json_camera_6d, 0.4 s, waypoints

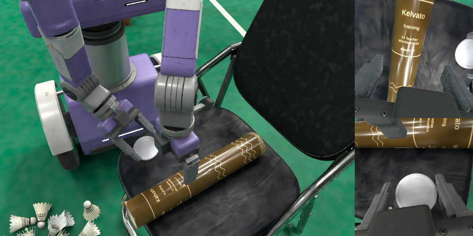R -83 70 842, 67 68 30, -59 73 -35, 67. L -1 101 746, 1 66 75, -54 -63 55, 94. Camera 1161, 0 -66 -75
{"right": {"position": [-0.083, 0.070, 0.842], "rotation": [0.456, -0.057, -0.888, -0.590, 0.727, -0.350], "gripper": 0.067}, "left": {"position": [-0.001, 0.101, 0.746], "rotation": [-0.841, 0.411, -0.351, -0.541, -0.632, 0.555], "gripper": 0.094}}

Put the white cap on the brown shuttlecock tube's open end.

{"right": {"position": [-0.137, 0.121, 0.799], "rotation": [0.180, 0.325, -0.928, -0.661, 0.739, 0.130], "gripper": 0.057}, "left": {"position": [-0.001, 0.101, 0.746], "rotation": [-0.841, 0.411, -0.351, -0.541, -0.632, 0.555], "gripper": 0.094}}
